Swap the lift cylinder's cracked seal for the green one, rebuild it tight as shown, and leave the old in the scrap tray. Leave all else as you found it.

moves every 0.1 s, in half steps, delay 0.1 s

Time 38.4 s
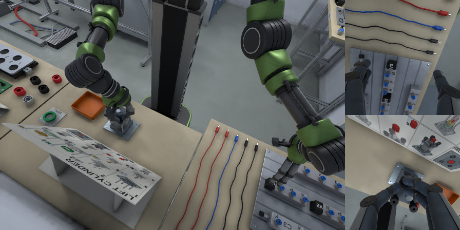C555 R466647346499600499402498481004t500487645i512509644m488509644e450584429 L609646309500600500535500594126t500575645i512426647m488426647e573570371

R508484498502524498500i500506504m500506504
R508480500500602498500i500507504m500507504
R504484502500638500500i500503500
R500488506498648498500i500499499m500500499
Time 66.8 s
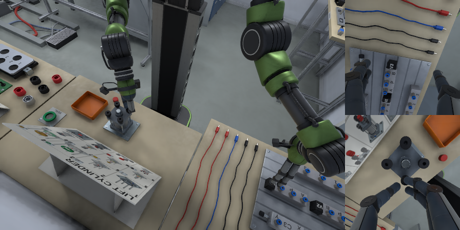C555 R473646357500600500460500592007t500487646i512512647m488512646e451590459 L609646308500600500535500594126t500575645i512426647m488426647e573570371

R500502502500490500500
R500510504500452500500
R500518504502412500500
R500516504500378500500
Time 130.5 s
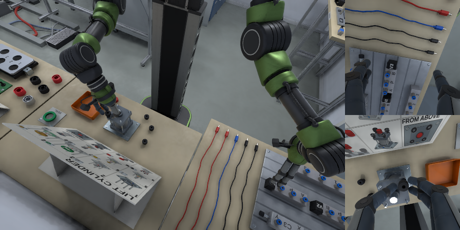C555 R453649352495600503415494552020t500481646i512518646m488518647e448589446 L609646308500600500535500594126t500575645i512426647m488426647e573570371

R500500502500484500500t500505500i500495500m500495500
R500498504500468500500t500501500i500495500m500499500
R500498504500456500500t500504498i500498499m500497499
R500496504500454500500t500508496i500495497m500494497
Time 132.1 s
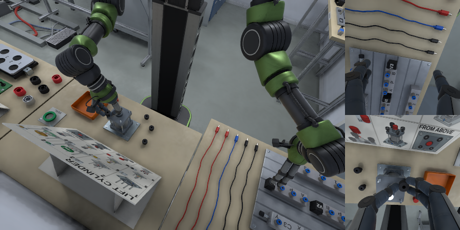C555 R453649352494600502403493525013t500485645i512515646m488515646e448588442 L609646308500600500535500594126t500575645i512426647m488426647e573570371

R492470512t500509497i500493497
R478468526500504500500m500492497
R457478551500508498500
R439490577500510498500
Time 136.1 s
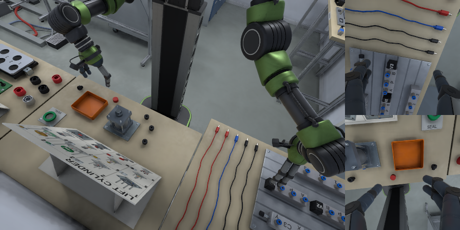C555 R438640386496600502411496545086t500448646i512550646m488551647e454590475 L609646308500600500535500594126t500575645i512426647m488426647e574570371

R589474407496500496500
R587488405
R581514405496500496500
R571542407498500496500
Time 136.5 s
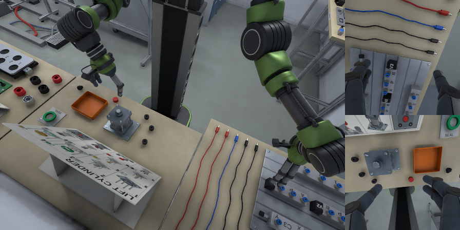C555 R453636370497600501410497544086t500448646i512550646m488551647e450591464 L609646308500600500535500594126t500575645i512426647m488426647e574570371

R551572423498500496500
R531590440498500496500
R510586464
R500566480
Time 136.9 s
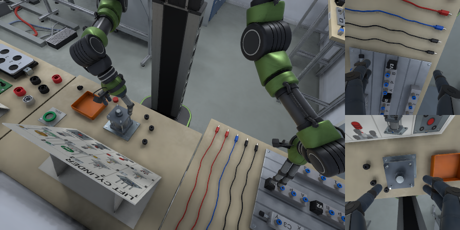C555 R462648357499600501410498544086t500448646i512550646m488551647e449590452 L609646308500600500535500594126t500575645i512426647m488426647e573570371

R496540492
hold
hold
hold
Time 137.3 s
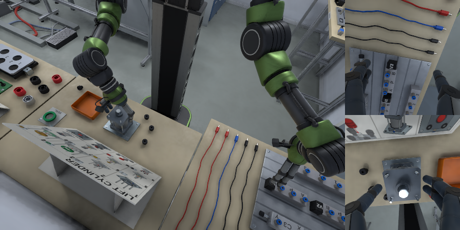C555 R462655355500600501410499544086t500448646i512550646m488551647e449589449 L609646308500600500535500594126t500575645i512426647m488426647e573570371

hold
Rt500508500i500491500m500492500
R498500502t500512500i500488500m500488500
Rt500512500i500488500m500488500
R498500502t500501500i500499500m500499500
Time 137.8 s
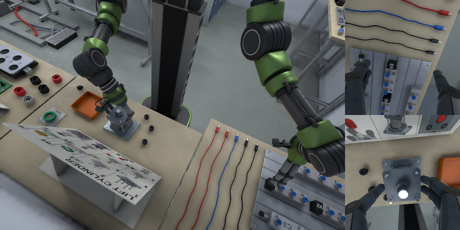C555 R462655355500600501410499544071t500456646i512544646m488544647e449589449 L609646308500600500535500594126t500575645i512426647m488426647e573570371

Rt500508500i500494500m500495500
Rt500517498i500487499m500488499
Rt500522496i500483498m500484498
R498494502
R498478502t500523495i500479497m500480497
R498458504t500522496
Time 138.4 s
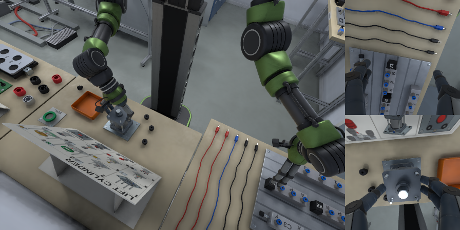C555 R462655355500600501410499544068t500458645i512543647m488543647e449589449 L609646308500600500535500594126t500575645i512426647m488426647e574570371

R498440504
R502430502
R520440498
R544456493
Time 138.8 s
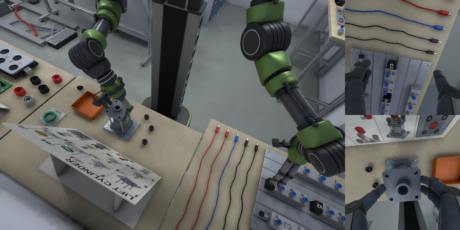C555 R462645355500600500410499544068t500458645i512543646m488543647e449590450 L609646308500600500535500594126t500575645i512426647m488426647e573570371

R576480487
R604500481
R620516479
R626526478
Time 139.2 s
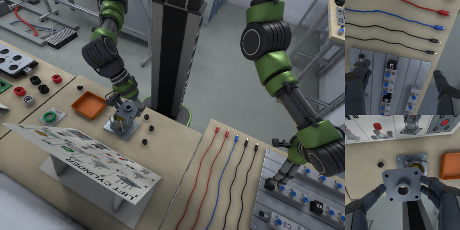C555 R476643352499600501410499544068t500458645i512543646m488543647e451589447 L609646308500600500535500594126t500575645i512426647m488426647e574570371

R626538480
R624546480
R618556481498500498500
R612566481
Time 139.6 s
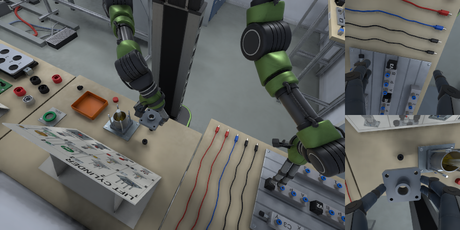C555 R498650348499600501410499544068t500458645i512543646m488543647e456587439 L609646308500600500535500594126t500575645i512426647m488426647e573570371

R602580483
R588590485
R564594491
R540590494
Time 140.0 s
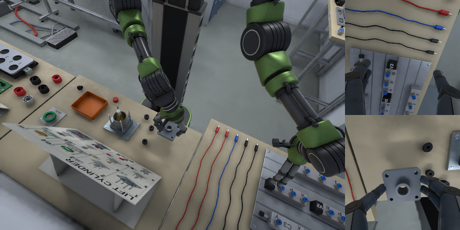C555 R515664345499600501410499544068t500458645i512543646m488543647e465583429 L609646308500600500535500594126t500575645i512426647m488426647e573571371

R518570500
R504546502
R498522504
R496508504
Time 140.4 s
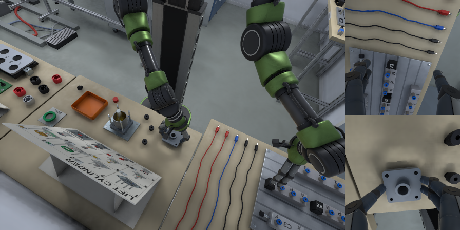C555 R519676344500600501410499544068t500458645i512543646m488543647e471577420 L609646308500600500535500594126t500575645i512426647m488426647e573571371

hold
hold
hold
Rt500517498i500485499m500486499
R498498502t500506500i500495500m500495500
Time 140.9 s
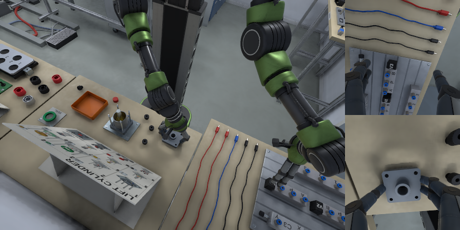C555 R519676344500600500410499544068t500457645i512542646m488542646e471577419 L609646308500600500535500594126t500575645i512426647m488426647e573571371

R498496502t500499500i500501500m500501500
R498492502t500498500i500502500m500502500
R498480502t500497500i500503500m500503500
R498462506t500497500i500504500m500504500
R502440526t500495500i500505500m500504500
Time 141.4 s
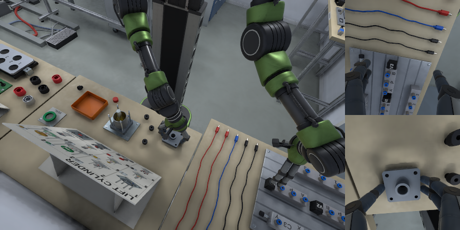C555 R519675344500600500410500544073t500454645i512545646m488545647e470577420 L609646308500600500535500594126t500575645i512426647m488426647e573571371

R501422550t500497500i500503500
R495406572
R485396584
R471392586
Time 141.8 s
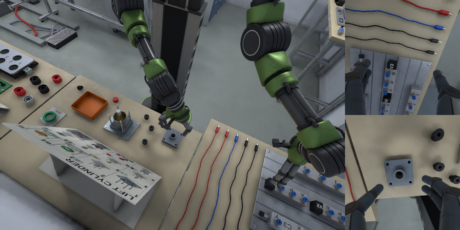C555 R519664350500600500410500544081t500450645i512549646m488548647e465584433 L609646308500600500535500594126t500575645i512426647m488426647e573571371

R457394583
R437400579502500502500
R419408573
R399424565
